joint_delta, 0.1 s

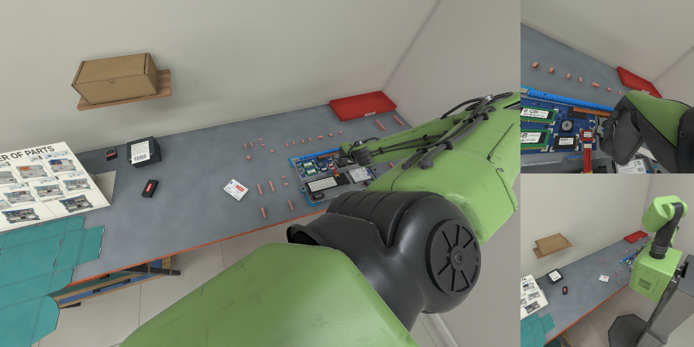R joints -60 90 94 -29 127, 315 -587 60, 2 -2 -100, 72 -70 3, 0, tips 17 39 106, 19 51 108, 7 45 63, -10 43 56. Torso joints 782. Base. Camera 107 -37 722, 44 -27 -86, -53 -85 0

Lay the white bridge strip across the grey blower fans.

R532472473549434500t504510494i502490493m500500500r500500500 B500500500
